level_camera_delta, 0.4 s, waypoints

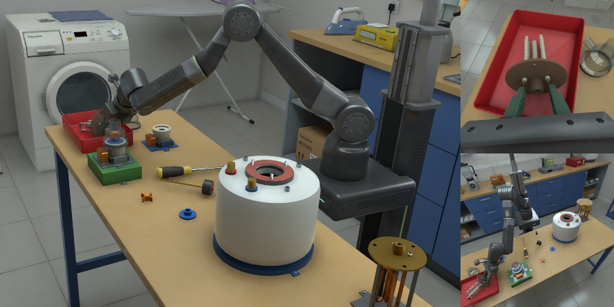R -356 639 1559, -46 79 41, 66 0 75, 40. Camera 698, 2 42 91, 100 -5 0

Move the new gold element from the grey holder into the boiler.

R551385435487511506495
